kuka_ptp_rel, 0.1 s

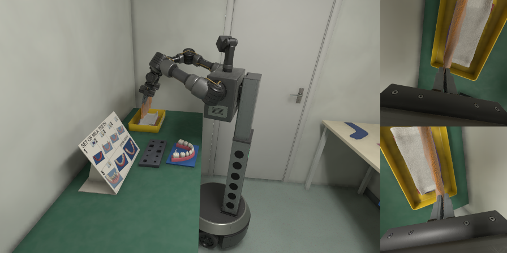R joints 108 13 -118 72 -60 11 46, 693 -140 1013, 30 8 -95, 91 27 31, 4. L joints 112 -5 -121 73 -66 12 94, 640 38 1014, 29 9 -95, -92 -26 -31, 4. Torso joints 739. Base. Camera -210 1432 1588, 29 -86 -43, -94 -34 6

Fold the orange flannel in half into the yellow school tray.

R: PTP_REL {A1 -1.10, A2 -0.49, A3 -0.69, A4 -1.65, A5 2.38, A6 -1.06, A7 -0.38}
R: GRIP(0.0)
L: PTP_REL {A1 -1.00, A2 -0.56, A3 -1.19, A4 -1.94, A5 1.01, A6 -1.23, A7 -0.92}
L: GRIP(0.0)
